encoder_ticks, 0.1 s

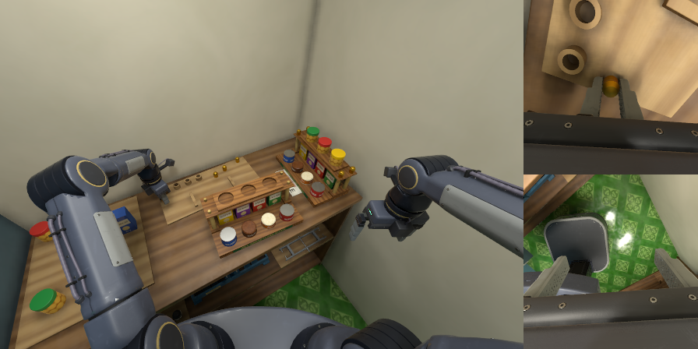R joints -22 -7 -23 120 -25 68 8, 310 -288 233, 0 0 -100, 0 -100 0, 110. L joints 23 53 2 65 -24 57 -49, 569 411 26, 0 0 -100, -64 -77 0, 20. Torso joints 532. Base. Head 1 46. Camera 53 1 726, 69 1 -73, 1 -100 0
1801,1969,1786,3411,1767,2823,2144,110,2307,2648,2072,2785,1773,2699,1487,20,532,0,0,2048,2056,2577

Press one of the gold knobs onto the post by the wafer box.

1801,1968,1786,3412,1767,2823,2144,110,2302,2629,2074,2790,1776,2714,1487,0,532,0,0,2048,2056,2577
